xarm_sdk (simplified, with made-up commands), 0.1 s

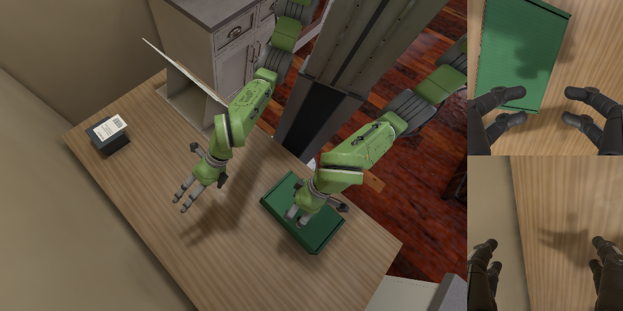R 535 -216 995, 47 -15 -87, -83 26 -49, 126, tips 18 -74 147, 18 74 147, -18 74 147, -18 -74 147. L 429 64 976, 17 -1 -98, 98 -4 17, 46, tips 19 31 131, 18 -31 131, -18 -31 130, -18 31 131. Base. Camera 632 -59 1625, -37 -18 -91, -49 87 2
right.set_servo_cartesian([534.8, -215.7, 995.0, -150.5, -0.2, -107.5])
right.set_gripper_position(850)
right.move_thumb(18.2, -74.0, 146.5)
right.move_index(18.4, 73.6, 146.7)
right.move_middle(-18.4, 73.7, 146.7)
right.move_ring(-18.4, -74.2, 146.8)
left.set_servo_cartesian([429.3, 64.3, 975.9, 170.0, 0.3, 87.8])
left.set_gripper_position(310)
left.move_thumb(18.9, 30.9, 131.2)
left.move_index(18.4, -31.1, 130.9)
left.move_middle(-18.4, -30.8, 130.1)
left.move_ring(-18.4, 30.6, 131.1)
base.move(0.0, 0.0, 0.0)

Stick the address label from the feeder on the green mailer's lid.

right.set_servo_cartesian([537.3, -218.5, 993.1, -150.6, -0.1, -107.5])
right.move_thumb(18.2, -74.3, 147.2)
right.move_index(18.4, 73.2, 146.8)
right.move_middle(-18.4, 74.0, 146.6)
right.move_ring(-18.4, -73.5, 146.7)
left.set_servo_cartesian([431.6, 61.7, 975.0, 170.1, 0.2, 87.7])
left.set_gripper_position(308)
left.move_thumb(18.9, 30.9, 131.3)
left.move_index(18.4, -31.1, 131.0)
left.move_middle(-18.4, -30.9, 130.1)
left.move_ring(-18.4, 30.5, 131.2)
